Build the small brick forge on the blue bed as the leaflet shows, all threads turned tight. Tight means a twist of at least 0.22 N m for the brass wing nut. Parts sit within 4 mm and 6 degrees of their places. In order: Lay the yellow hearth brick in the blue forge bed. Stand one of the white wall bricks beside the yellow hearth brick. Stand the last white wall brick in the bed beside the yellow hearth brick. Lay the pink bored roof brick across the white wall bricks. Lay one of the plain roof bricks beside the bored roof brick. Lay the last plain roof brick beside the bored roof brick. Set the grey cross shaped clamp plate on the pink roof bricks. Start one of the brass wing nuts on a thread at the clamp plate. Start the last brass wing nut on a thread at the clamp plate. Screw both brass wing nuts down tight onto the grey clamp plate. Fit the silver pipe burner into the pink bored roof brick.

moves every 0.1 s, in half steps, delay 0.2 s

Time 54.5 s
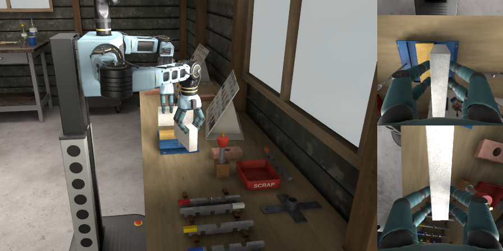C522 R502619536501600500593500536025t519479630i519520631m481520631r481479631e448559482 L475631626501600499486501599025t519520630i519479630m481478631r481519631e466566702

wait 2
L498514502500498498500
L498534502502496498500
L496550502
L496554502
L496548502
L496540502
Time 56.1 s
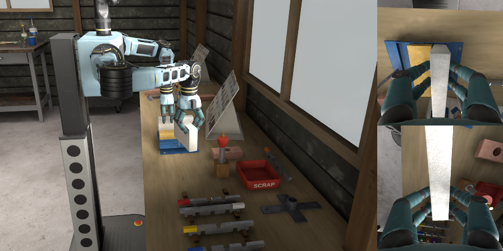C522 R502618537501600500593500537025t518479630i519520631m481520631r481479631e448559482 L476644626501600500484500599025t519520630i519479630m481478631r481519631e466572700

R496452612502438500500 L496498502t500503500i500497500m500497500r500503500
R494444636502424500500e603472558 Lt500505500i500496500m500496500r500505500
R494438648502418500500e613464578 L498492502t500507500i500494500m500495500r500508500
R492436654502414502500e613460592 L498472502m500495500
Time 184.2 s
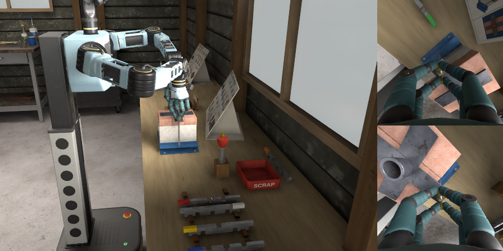C522 R491627594500600500575500434000t518489631i519505630m481511632r481495630e460570523 L484627637502600499584498446000t519504629i519488631m481495630r481512631e454555706

Rt500494499i500510499m500507499r500490500 Lt500509501i500494499m500490500r500506499
R498492500t500494500i500511500r500490501 L498490502t500510501i500494499m500490500r500506499
R504474496500496500500t500498500i500508501m500503499 L496474508500496500500t500508501i500498500m500492501r500504500
R510452488500486500500 L492450518500488500500m500495501r500499500e490472516
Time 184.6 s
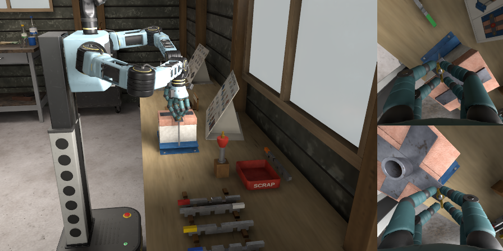C522 R490626593500600500574500433010t518484631i519511630m481516632r481489630e459570523 L484626637502600499584498445011t519510630i519483631m481490630r481517631e454554706

R527434462500462500500m500499499 L481426542500466500500t500502501r500498500e477458540
R547430437500438500500i500501500m500499500 L469410570500442500500i500501500r500498500e459452567
R563442413500416500500m500499500r500499500 L458412599500420502500e441454589
R574458403500402498500t500494500i500507500m500505500r500493500 L450422615500406502500e426462601
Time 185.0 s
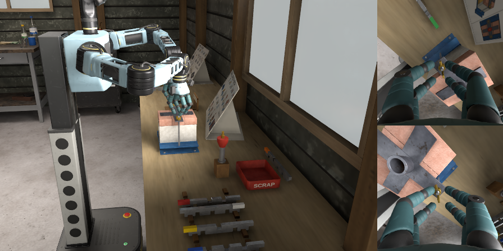C522 R493619590500600500581500442017t518483631i519516631m481518631r481484631e458567521 L483618641502600500589498454018t519516631i519482631m481484631r481518631e451548712

R578476397498394498500t500482500i500518500m500517500r500481500 L448436625500396502500e414474603
R580488395498392498500t500482500i500518500m500518500r500481500 L446448629500392502500e404484602
R580498393498392500500i500514500r500486500 L446456631500392504500e395496596
R580502393498392500500 L444462631500392504500e389504588
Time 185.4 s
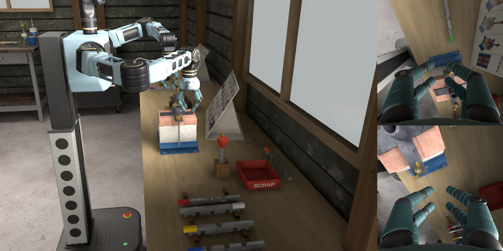C522 R507612572500600501600500500043t518469631i519529631m481529631r481471631e454564517 L474604661502600500599498512018t519517631i519482631m481483631r481517631e437543729

R580506391498392498500 L444464629500392504500
R580504393498392498500 L444466629500392502500
R576506397498398498500 L444466629500392502500
R569504407498406498500 L444466631500392502500
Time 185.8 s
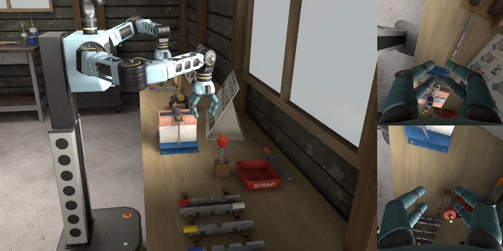C522 R521612555499600501583500556055t518464631i519536631m481535631r481465631e454564517 L466598682502600500575499566018t519517631i519482631m481483631r481517631e418545743

R557504423498422498500 L446466631500392504500
R545502439498438498500 L446468629500392504500
R531502460498458498500 L448468621500400504500
R518502476498474498500 L452472609502408502500
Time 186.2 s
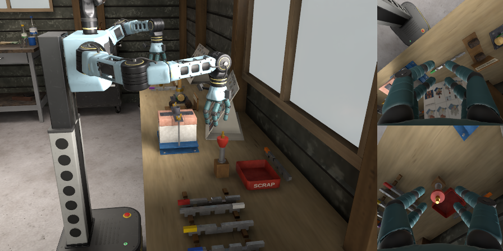C522 R531613541499600501548500588055t518464631i519536631m481536631r481464631e458563520 L457592703501600499525500597018t519517631i519482631m481483631r481517631e398553750

R508500488 L459476589502424502500
R502500494 L469482570502440502500
L479488546502460502500
L488492528502476502500
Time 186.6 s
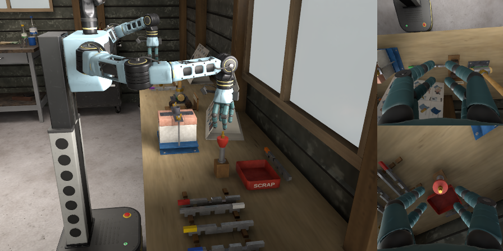C522 R533613538499600500538500593055t518464631i519536631m481535631r481464631e459563522 L451589717501600499483501599018t519517631i519482631m481483631r481517631e385559750

hold
L496498504
hold
hold
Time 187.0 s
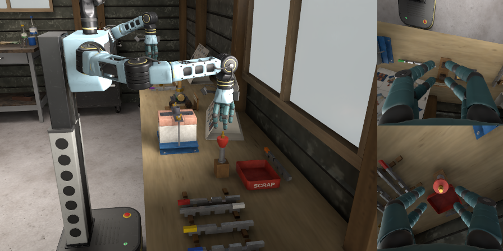C522 R534613538500600500538500593055t518464631i519536631m481535631r481464631e459563522 L449587722500600500469500595018t519517631i519482631m481483631r481517631e383560750

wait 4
L498500498
hold
hold
R498520500
R500542502500498498500
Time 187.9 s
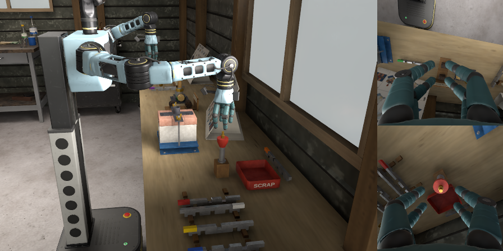C522 R534613538500600500538500593055t518464631i519536631m481535631r481464631e459563522 L449588722500600500469500595018t519517631i519482631m481483631r481517631e383560750

R500564502
R500572500e502522504
R498568500e502518504
R496556500 L498498498
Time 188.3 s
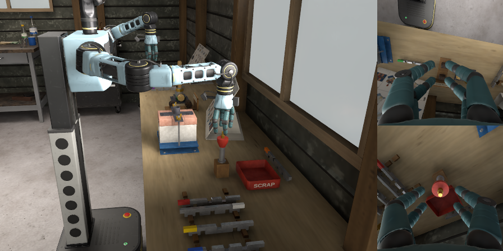C522 R534622538500600500537500593055t518464631i519536631m481536631r481464631e459566522 L449588722500600500469500595018t519517631i519482631m481483631r481517631e383560750

R498536500
R498520500
hold
hold
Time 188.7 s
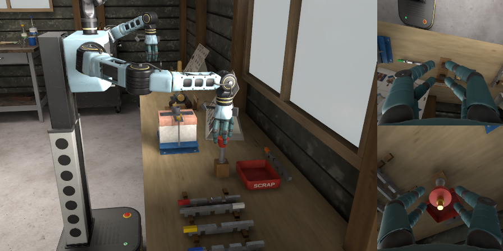C522 R534630538500600500537500593055t518464631i519536631m481536631r481464631e459568522 L449587722500600500469500595018t519517631i519482631m481483631r481517631e384560750

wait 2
Rt500505500i500495500m500495500r500505500
hold
Ri500495500m500495500r500505500
Rt500505500i500495500m500495500r500505500
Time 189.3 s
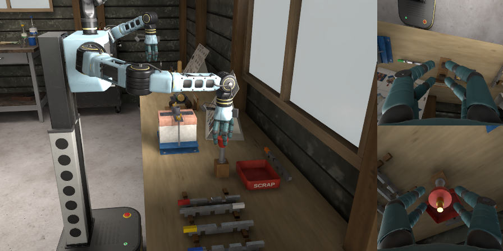C522 R534630538500600500537500593049t518467631i519533631m481533631r481467631e459569522 L449587722500600500469500595018t519517631i519482631m481483631r481517631e384560750

Rt500505500i500495500m500495500r500505500
Rt500505500i500495500m500495500r500505500
Rt500505500i500495500m500495500r500505500
Rt500505500i500494500m500494500r500505500
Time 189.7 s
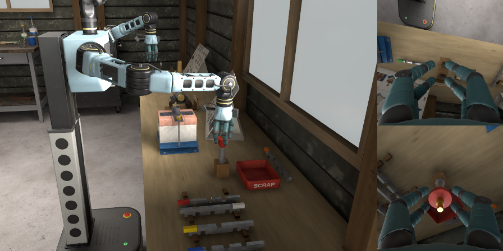C522 R534630538500600500537500593039t518473631i519528631m481528631r481472631e459569522 L449587722500600500469500595018t519517631i519482631m481483631r481517631e384560750

Rt500505500i500494500m500494500r500505500
Rt500505500i500494500m500494500r500505500
Rt501500500i500494500m500494500r500505500
Ri500500499m500499500r500505500
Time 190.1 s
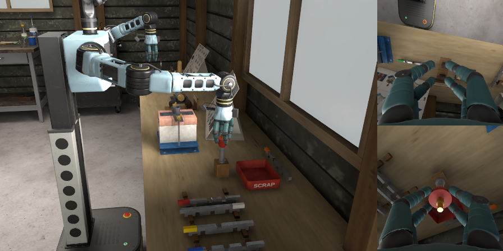C522 R534630538500600500537500593028t518478631i519522632m481521632r481478631e459569522 L449587722500600500469500595018t519517631i519482631m481483631r481517631e384560750

Rt500502499i500497499m500497499r500502499
Rt500515495i500480492m500480492r500519492
Rt500524490i500466483m500466483r500533483
Rt500524490i500464481m500465481r500534482
R496488500i500464481r500533482
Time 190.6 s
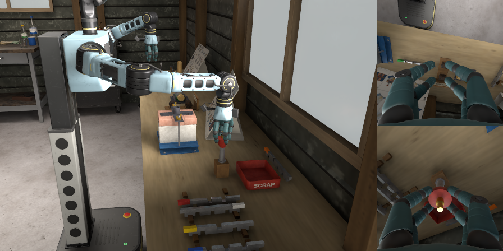C522 R534630538500600500537500593024t519480630i519521631m481518631r481481630e459569522 L449587722500600500469500595018t519517631i519482631m481483631r481517631e384560750

R496474500t499523490i500464480
R498460500t499524489i500463479m500467481r500533481
R498450500i500462478m500467480
R498444500t498526488i500460476m500464478r500536478
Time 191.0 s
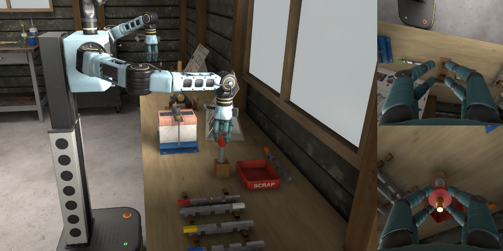C522 R534628538500600500537500593024t520480630i519520631m481517630r481483630e459568522 L449587722500600500469500595018t519517631i519482631m481483631r481517631e384560750

R496444500t498529486i500457472m500461474r500539475
R496446500t498530484i500455469m500460472r500540472
R496448502
R494440506i500456470
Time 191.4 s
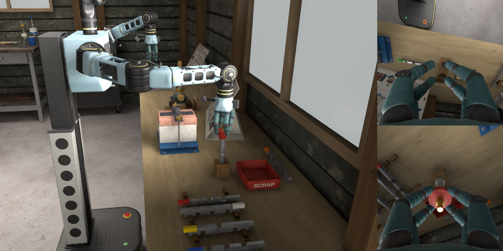C522 R534618538501600500537500593023t520481630i519520631m481516630r481483630e458565521 L449587722500600500469500595018t519517631i519482631m481483631r481517631e384560750

R490426514
R479408532
R463392557e498462498
R447388583
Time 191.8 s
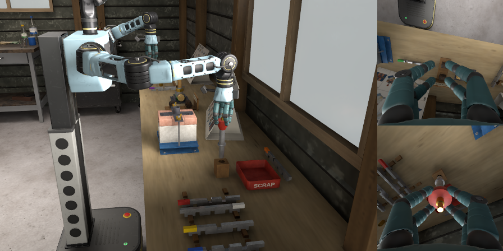C522 R532606541501600500537500593023t520481630i519520631m481517630r481484630e458562521 L449587722500600500469500595018t519517631i519482631m481483631r481517631e384560750

R434394607
R424412623
R418428633
R414440639502500502500e516476524
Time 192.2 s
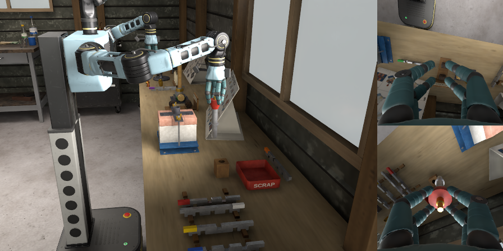C522 R522590558501600499537500593023t520481630i519520631m481517630r481484630e458556520 L449587722500600500469500595018t519517631i519482631m481483631r481517631e384560750

R412444641t498529485r501539474e518464530
R410446643e521450538
R410448643e525444550
R410452643e525436560
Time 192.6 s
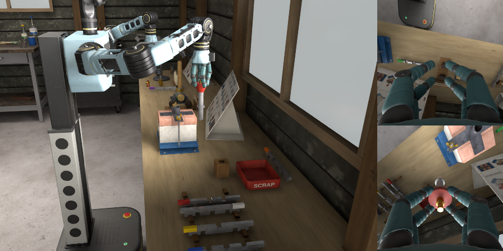C522 R509581581501600500537500593023t520481630i519520631m481517630r481484630e460551524 L449587722500600500469500595018t519517631i519482631m481483631r481517631e384560750

R410456643e525438570
R414470635e525448574
R420488625
R434512601
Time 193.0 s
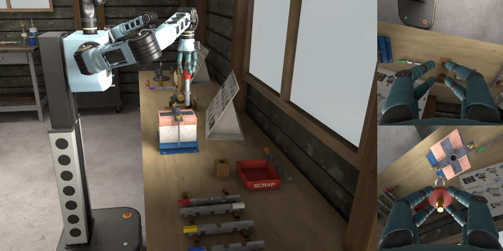C522 R495575603501600499537500593023t520481630i519520631m481517630r481484630e464542534 L449587722500600500469500595018t519517631i519482631m481483631r481517631e384560750

R453532569
R473538538502502502500
R486530516
hold
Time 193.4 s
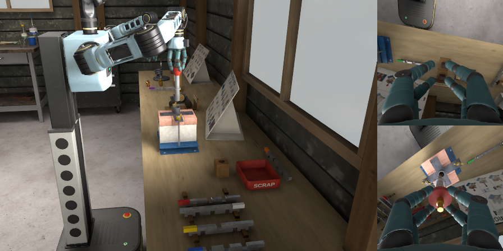C522 R488579614501600499537500593023t520481630i519520631m481517630r481484630e467541542 L449588722500600500469500595018t519517631i519482631m481483631r481517631e384560750

R496506500
Ri501455469m501460472r501539474
hold
hold
